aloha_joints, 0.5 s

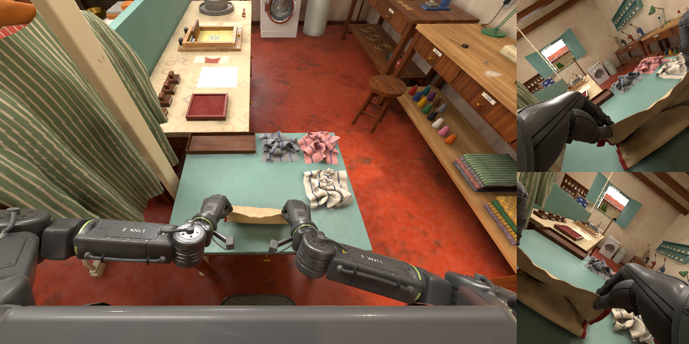R joints 14 42 -69 131 -26 -76 86, 379 -83 926, 32 15 -93, 95 -7 32, 0, tips 12 34 106, 20 40 105, 6 41 107, -8 36 47, -18 35 43. L joints 49 50 -103 130 -20 -72 105, 391 94 927, 30 -20 -93, -95 7 -32, 0, tips 12 -34 105, 22 -39 105, 5 -39 105, -8 -36 47, -18 -35 43. Torso joints 838. Base. Head 0 54. Camera 125 0 1498, 58 0 -81, 0 -100 0
[0.847, 0.868, -1.803, 2.277, -0.342, -1.252, 1.840, 0.00, 0.012, -0.034, 0.105, 0.022, -0.039, 0.105, 0.005, -0.039, 0.105, -0.008, -0.036, 0.047, -0.018, -0.035, 0.043, 0.241, 0.728, -1.204, 2.284, -0.461, -1.320, 1.496, 0.00, 0.012, 0.034, 0.106, 0.020, 0.040, 0.105, 0.006, 0.041, 0.107, -0.008, 0.036, 0.047, -0.018, 0.035, 0.043, 0.838, 0.000, 0.000, 0.000, 0.000, 0.950]

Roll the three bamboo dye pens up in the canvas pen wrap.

[0.626, 0.862, -1.785, 2.211, -0.682, -1.265, 1.905, 0.00, 0.014, -0.048, 0.100, 0.018, -0.033, 0.102, 0.004, -0.033, 0.102, -0.009, -0.036, 0.047, -0.018, -0.034, 0.044, -0.015, 0.682, -1.141, 2.199, -0.827, -1.181, 1.558, 0.00, 0.014, 0.051, 0.101, 0.018, 0.033, 0.102, 0.004, 0.033, 0.103, -0.008, 0.036, 0.047, -0.018, 0.034, 0.044, 0.838, 0.000, 0.000, 0.000, 0.002, 0.950]
